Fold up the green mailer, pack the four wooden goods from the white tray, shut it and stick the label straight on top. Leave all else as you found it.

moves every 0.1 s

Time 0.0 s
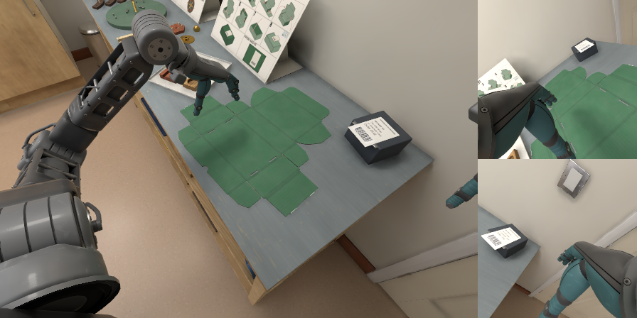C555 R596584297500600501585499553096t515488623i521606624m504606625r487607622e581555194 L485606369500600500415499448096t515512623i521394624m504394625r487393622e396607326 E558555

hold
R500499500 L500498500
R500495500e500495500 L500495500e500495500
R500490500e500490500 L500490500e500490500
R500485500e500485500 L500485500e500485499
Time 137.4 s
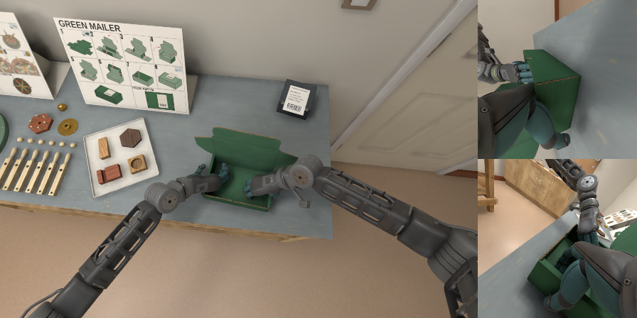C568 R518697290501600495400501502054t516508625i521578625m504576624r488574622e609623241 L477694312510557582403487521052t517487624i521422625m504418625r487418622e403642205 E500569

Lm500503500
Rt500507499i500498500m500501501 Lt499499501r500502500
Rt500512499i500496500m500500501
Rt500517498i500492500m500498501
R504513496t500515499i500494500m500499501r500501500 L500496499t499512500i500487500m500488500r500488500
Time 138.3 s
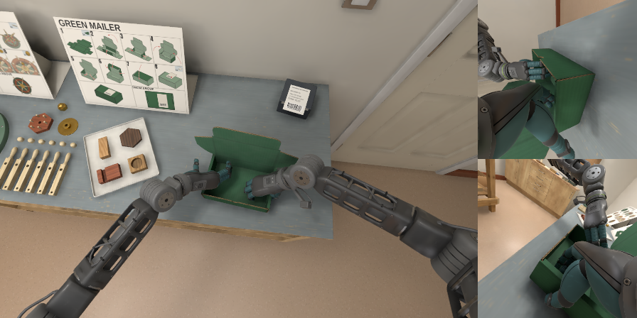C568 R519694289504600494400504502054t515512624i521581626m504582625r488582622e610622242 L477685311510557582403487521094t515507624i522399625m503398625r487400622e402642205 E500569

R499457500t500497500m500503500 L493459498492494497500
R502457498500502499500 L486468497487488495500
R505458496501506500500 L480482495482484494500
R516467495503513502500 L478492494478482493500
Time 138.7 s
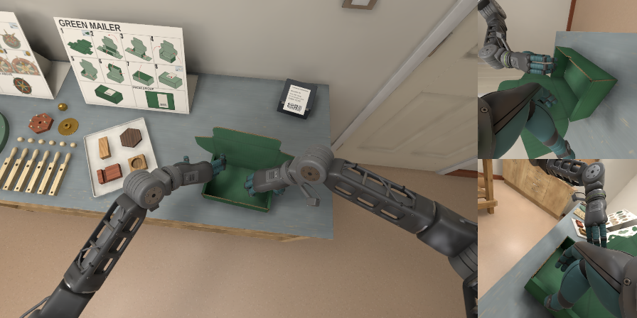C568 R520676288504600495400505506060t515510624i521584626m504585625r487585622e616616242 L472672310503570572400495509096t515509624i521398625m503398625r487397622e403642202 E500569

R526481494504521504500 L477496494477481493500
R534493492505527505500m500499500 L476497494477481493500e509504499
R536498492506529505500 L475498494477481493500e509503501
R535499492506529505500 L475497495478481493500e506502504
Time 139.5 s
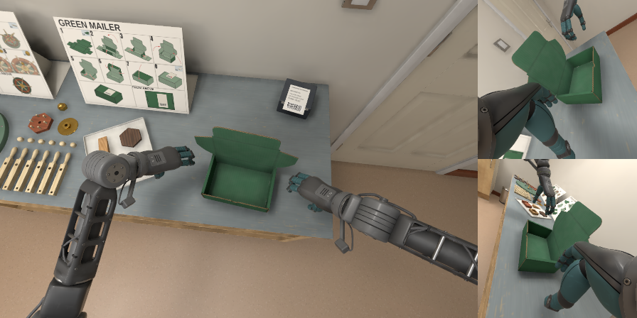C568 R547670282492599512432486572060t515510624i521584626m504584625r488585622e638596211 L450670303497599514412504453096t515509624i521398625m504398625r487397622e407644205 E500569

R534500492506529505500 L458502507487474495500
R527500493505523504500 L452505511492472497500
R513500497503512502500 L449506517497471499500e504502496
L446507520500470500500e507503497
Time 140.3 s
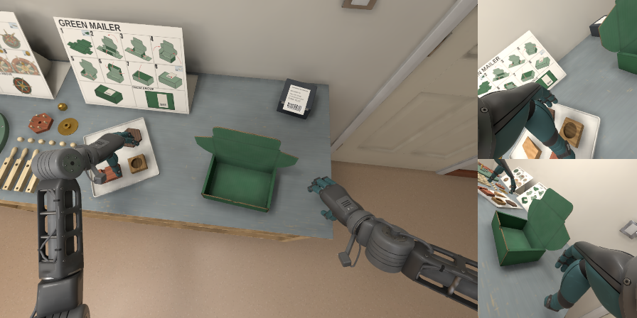C568 R557669281492597522458477588060t515510624i521584626m504584625r488585622e641589204 L408675315501600500475500403096t515509624i521398625m504398625r487397622e410645206 E500569

L446507520500469501500
L457505516500476501500
L478503509
L495501503501497501500
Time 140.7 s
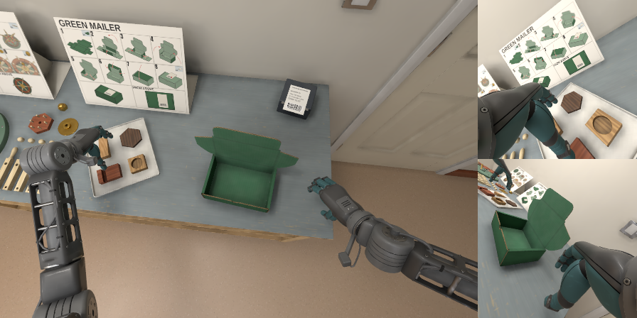C568 R557669281492597522458477588060t515510624i521584626m504584625r488585622e641589204 L392678321501600500507499400096t515509624i521398625m504398625r487397622e412645211 E500569

L500500500
hold
hold
hold
R499500501 L501500501
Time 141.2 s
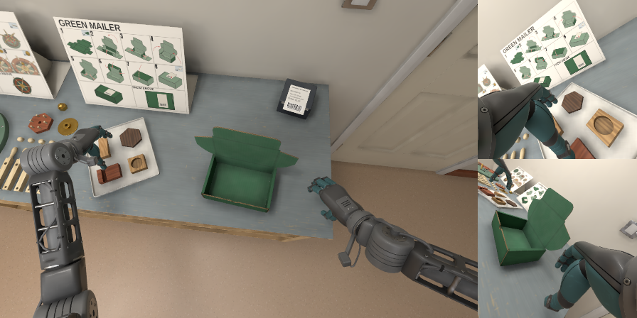C568 R557669280492597522458477588060t515510624i521584626m504584625r488585622e641589204 L392677321501600500508500400096t515509624i521398625m504398625r487397622e412645211 E500569

hold
hold
hold
B500501499
B501507489
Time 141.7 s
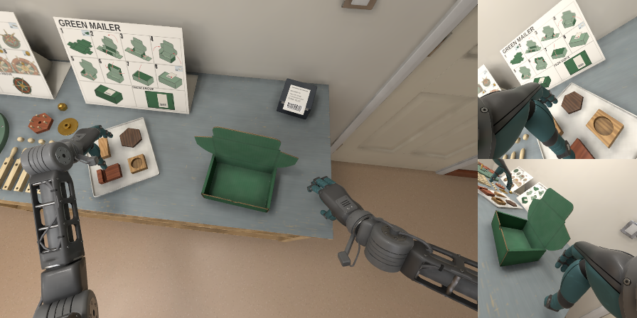C568 R557669281492597522458477588060t515510624i521584626m504584625r488585622e641590204 L392678321500600500508500400096t515509624i521398625m504398625r487397622e412645211 E500569

B502519471
B503531453
B503538444
B502537445
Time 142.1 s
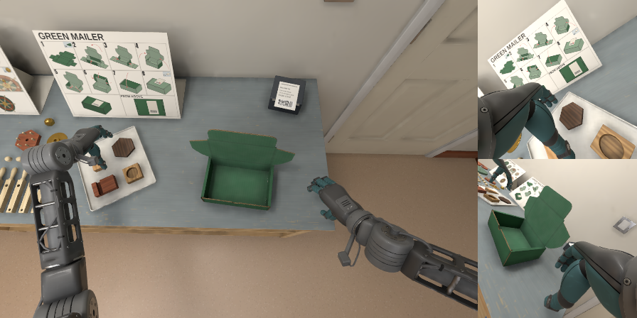C569 R557669283493597522461477589060t515510624i521584626m504584625r488585622e639590204 L394677329500600500505500400096t515509624i521398625m504398625r487397622e410645218 E500569

B500530455
B499518472
hold
hold
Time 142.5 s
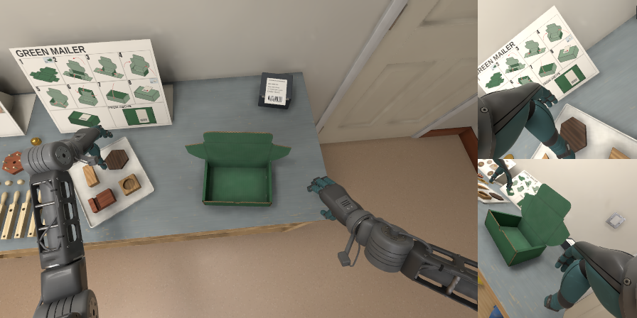C569 R556668285492597522459477588060t515510624i521584626m504584625r488585622e640589208 L391676326500600500507500400096t515509624i521398625m504398625r487397622e411644216 E500569

hold
L500500500
hold
hold
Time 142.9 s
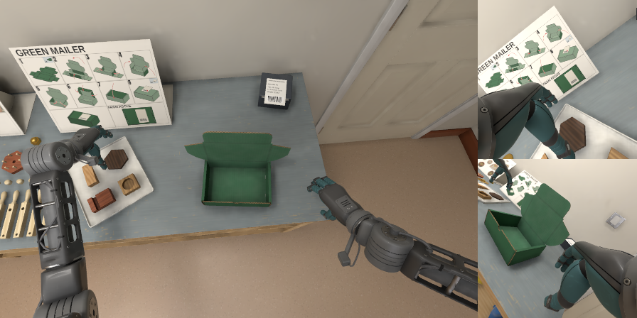C569 R556668285492597522459477588060t515510624i521584626m504584625r488585622e640589208 L392676326500600500507500400096t515509624i521398625m504398625r487397622e411644216 E500569

L501514501
L501528502500501500500
L501534501
L500529501
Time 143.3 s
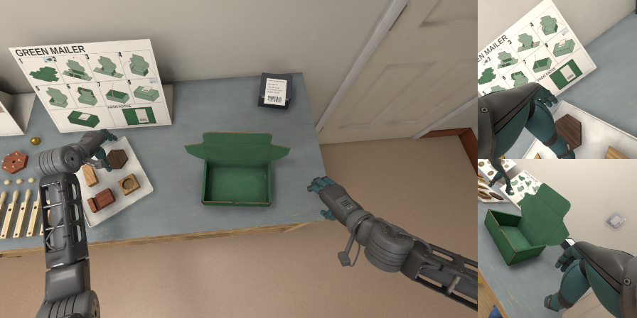C569 R556668285492597522459477588060t515510624i521584626m504584625r488585622e640589208 L392685327501600500506500400096t515509624i521398625m504398625r487397622e412644216 E500569

L500518500
hold
hold
hold
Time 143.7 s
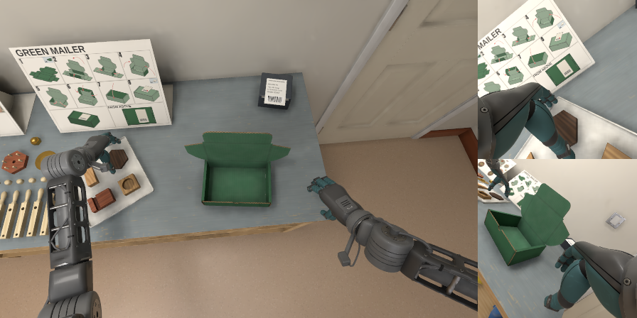C569 R556668285492597522459477588060t515510624i521584626m504584625r488585622e640589208 L392690327500600500506500400096t515509624i521398625m504398625r487397622e413644216 E500569

L501501500
L502502499
L504504499499500501500
L504504498
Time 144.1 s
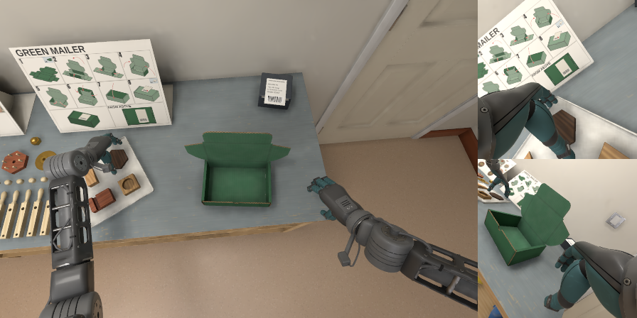C569 R556668285492597522459477588060t515510624i521584626m504584625r488585622e640589208 L393691326500600500506500400096t515509624i521398625m504398625r487397622e413645215 E500569

L504504499
L502505499
L500506500500499500500
L500505500
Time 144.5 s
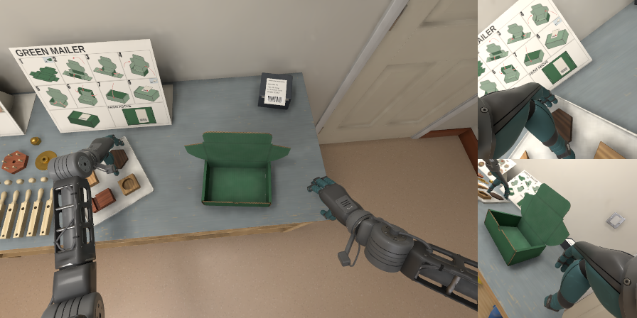C569 R556668285492597522459477588060t515510624i521584626m504584625r488585622e640589208 L394693326500600499507499400096t515509624i521398625m504398625r487397622e414645215 E500569

L500505500
L500505500
L500506500
L500505500
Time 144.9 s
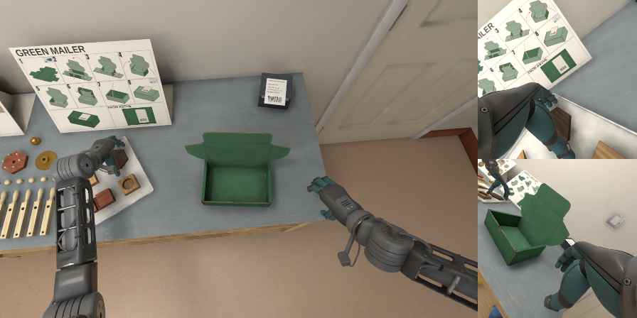C569 R556668285492597522459477588060t515510624i521584626m504584625r488585622e640589208 L394695326500600499507499400096t515509624i521398625m504398625r487397622e414645215 E500569

L500505500
L500505500
L500506500
L500505500
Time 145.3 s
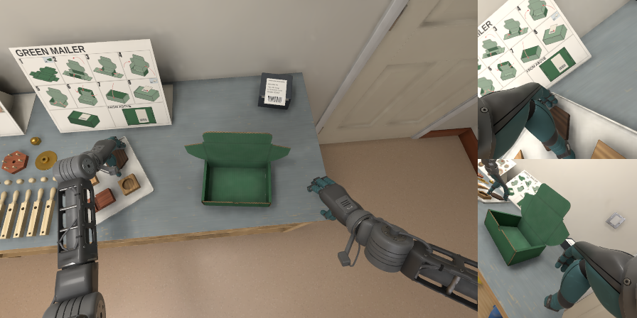C569 R556668285492597522459477588060t515510624i521584626m504584625r488585622e640589208 L393697326499600500507500400095t515509624i521398625m504399625r487397622e415645215 E500569

L500500500
Lm500499501
hold
hold
hold
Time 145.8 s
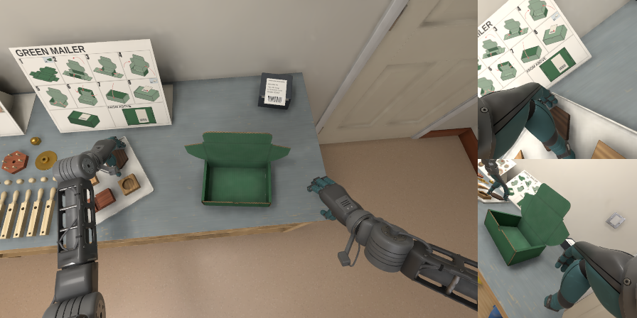C569 R556668285492597522459477588060t515510624i521584626m504584625r488585622e640589208 L394696326499600500507500400096t515509624i521398625m504398625r487397622e415645215 E500569

Lm500499500
Lt500498500i500501500m500502500r500502500
L500500499t500487500i500513500m500512500r500511500
hold
L500499499t500488500i500512500m500512500r500511500
Lt500499500i500501500m500501500r500508500
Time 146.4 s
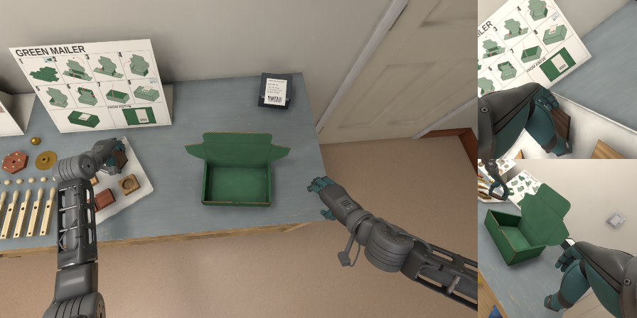C569 R556668285492597522459477588060t515510624i521584626m504584625r488585622e640589208 L394696326500600500507500400072t515497624i521410625m504409625r487408622e414645215 E500569

Lt500494501i499503501m500501500r500506500
Lt500488501i499505501m500501500r501500500
Lt500484500i499508500m500503500r500502500
Lt500487500i500507500m500504500
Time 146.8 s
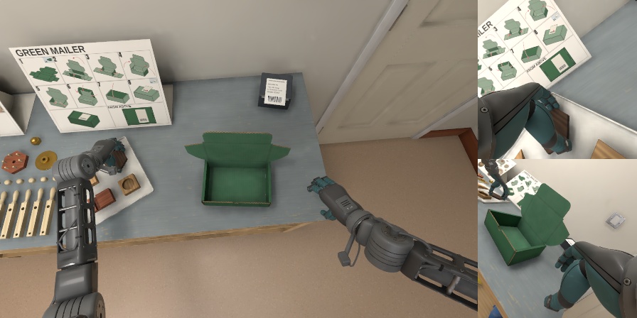C569 R556668285492597522459477588060t515510624i521584626m504584625r488585622e640589208 L394696326500600500507500400067t516494625i521414626m504408625r487410622e414645215 E500569

Lm501507499r500504500
Lt499488499i500505499m501509499
Lr501504500
hold
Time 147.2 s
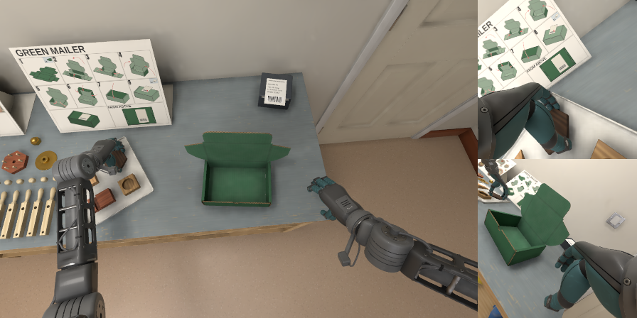C569 R556668285492597522459477588060t515510624i521584626m504584625r488585622e640589208 L394696326500600500507500400065t516493625i521417625m504409625r487411622e414645215 E500569

L500490500i499502500
L501477500
L502461500
L504450498r500503500
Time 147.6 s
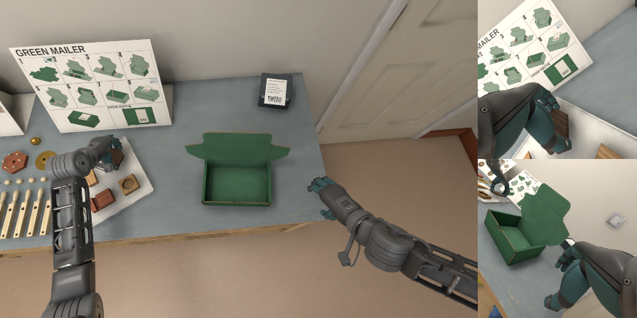C569 R556668285492597522459477588060t515510624i521584626m504584625r488585622e640589208 L394688326500600500507500400065t516493625i521417625m504409625r488413622e413645215 E500569

L518452491500501500500
L536464483500502500500
L553481475500502499500
L559491473500502500500i500503500r500503500e510503472
